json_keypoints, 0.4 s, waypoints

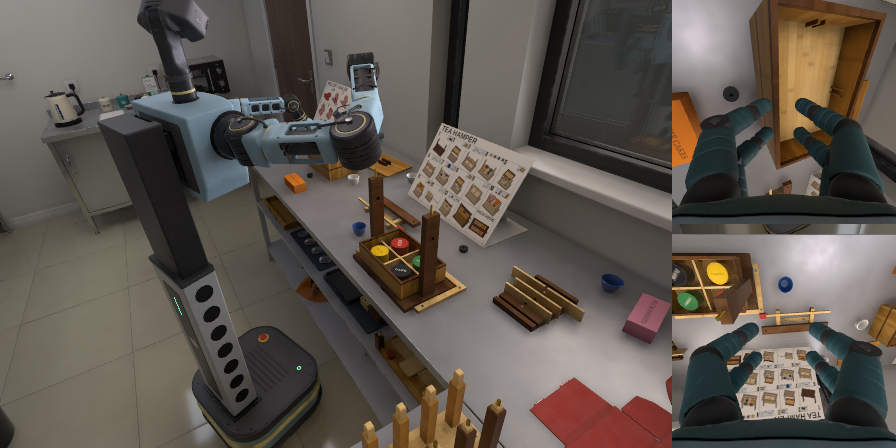R 413 -300 341, 11 9 -99, 33 94 12, 51, tips 18 -34 131, 19 34 131, -19 33 131, -19 -34 130. L 674 216 141, 38 -12 -92, 88 -28 39, 24, tips 19 19 131, 19 -21 131, -19 -20 131, -19 19 131. Base. Camera -385 -992 753, 57 61 -54, 69 -72 -9
{"right": {"points": [399.4, -310.0, 460.2, 401.0, -332.9, 337.2, 424.1, -266.1, 345.7], "thumb": [18.5, -33.7, 131.0], "index": [18.6, 33.6, 130.6], "middle": [-18.6, 33.5, 130.7], "ring": [-18.6, -33.8, 130.5]}, "left": {"points": [629.0, 230.1, 251.4, 693.1, 209.9, 149.6, 654.9, 221.9, 132.5], "thumb": [18.7, 19.2, 131.4], "index": [18.6, -20.6, 130.8], "middle": [-18.6, -20.0, 131.2], "ring": [-18.6, 19.3, 131.4]}, "base": [0.0, 0.0, 0.000]}

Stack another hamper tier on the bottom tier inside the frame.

{"right": {"points": [399.1, -309.8, 460.1, 400.7, -332.7, 337.1, 423.8, -266.0, 345.6], "thumb": [18.9, -33.2, 130.6], "index": [18.6, 34.0, 130.6], "middle": [-18.6, 33.9, 130.8], "ring": [-18.6, -33.9, 130.5]}, "left": {"points": [629.2, 229.6, 213.5, 687.2, 211.9, 108.9, 660.9, 220.0, 97.2], "thumb": [18.7, 10.3, 131.4], "index": [18.6, -15.6, 130.8], "middle": [-18.6, -12.6, 131.2], "ring": [-18.6, 10.8, 131.3]}, "base": [0.4, 0.6, -0.001]}
